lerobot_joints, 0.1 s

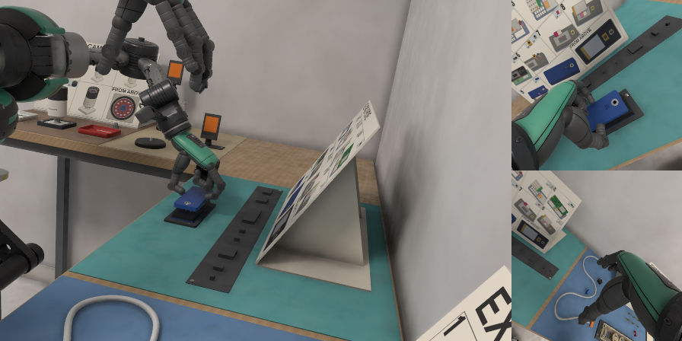R joints 117 55 -67 112 -98 100 -127, 481 -189 307, 0 0 -100, 100 0 0, 96, tips 15 -12 123, 21 106 124, 4 106 125, -13 107 122, -28 104 102. L joints 106 65 -104 131 52 -64 72, 469 156 30, 0 -4 -100, -100 9 0, 27, tips 17 -18 107, 16 -76 108, 7 -45 64, -10 -42 57, -22 -42 52. Torso joints 208. Base. Camera 666 -714 359, -9 96 -27, 98 13 14
{"right_j1.pos": 116.6, "right_j2.pos": 55.3, "right_j3.pos": -66.5, "right_j4.pos": 111.7, "right_j5.pos": -98.2, "right_j6.pos": 100.3, "right_j7.pos": -126.7, "right_grip.pos": 100, "right_thumb_x.pos": 14.9, "right_thumb_y.pos": -12.0, "right_thumb_z.pos": 123.1, "right_index_x.pos": 21.1, "right_index_y.pos": 105.6, "right_index_z.pos": 124.2, "right_middle_x.pos": 3.9, "right_middle_y.pos": 106.3, "right_middle_z.pos": 125.3, "right_ring_x.pos": -12.5, "right_ring_y.pos": 106.7, "right_ring_z.pos": 121.6, "right_little_x.pos": -28.1, "right_little_y.pos": 104.4, "right_little_z.pos": 102.2, "left_j1.pos": 105.9, "left_j2.pos": 65.2, "left_j3.pos": -104.0, "left_j4.pos": 131.3, "left_j5.pos": 51.9, "left_j6.pos": -64.4, "left_j7.pos": 71.8, "left_grip.pos": 28, "left_thumb_x.pos": 16.7, "left_thumb_y.pos": -18.2, "left_thumb_z.pos": 107.0, "left_index_x.pos": 16.2, "left_index_y.pos": -75.5, "left_index_z.pos": 108.0, "left_middle_x.pos": 6.5, "left_middle_y.pos": -44.6, "left_middle_z.pos": 63.8, "left_ring_x.pos": -9.8, "left_ring_y.pos": -42.1, "left_ring_z.pos": 56.9, "left_little_x.pos": -22.0, "left_little_y.pos": -41.9, "left_little_z.pos": 51.5, "t1.pos": 207.8, "forward.pos": 0.0, "left.pos": 0.0, "turn_left.pos": 0.0}

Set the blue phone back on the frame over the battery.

{"right_j1.pos": 116.6, "right_j2.pos": 55.3, "right_j3.pos": -66.5, "right_j4.pos": 111.6, "right_j5.pos": -98.1, "right_j6.pos": 100.4, "right_j7.pos": -126.7, "right_grip.pos": 100, "right_thumb_x.pos": 14.9, "right_thumb_y.pos": -12.0, "right_thumb_z.pos": 123.1, "right_index_x.pos": 21.1, "right_index_y.pos": 105.6, "right_index_z.pos": 124.3, "right_middle_x.pos": 3.9, "right_middle_y.pos": 106.3, "right_middle_z.pos": 125.3, "right_ring_x.pos": -12.6, "right_ring_y.pos": 106.7, "right_ring_z.pos": 121.6, "right_little_x.pos": -28.2, "right_little_y.pos": 104.3, "right_little_z.pos": 102.2, "left_j1.pos": 107.0, "left_j2.pos": 64.2, "left_j3.pos": -106.6, "left_j4.pos": 131.3, "left_j5.pos": 50.5, "left_j6.pos": -63.8, "left_j7.pos": 74.7, "left_grip.pos": 12, "left_thumb_x.pos": 16.1, "left_thumb_y.pos": -25.3, "left_thumb_z.pos": 105.7, "left_index_x.pos": 17.4, "left_index_y.pos": -66.7, "left_index_z.pos": 105.5, "left_middle_x.pos": 6.5, "left_middle_y.pos": -44.8, "left_middle_z.pos": 63.5, "left_ring_x.pos": -9.9, "left_ring_y.pos": -41.9, "left_ring_z.pos": 57.4, "left_little_x.pos": -21.7, "left_little_y.pos": -41.9, "left_little_z.pos": 51.2, "t1.pos": 207.4, "forward.pos": 0.1, "left.pos": 0.0, "turn_left.pos": 0.0}
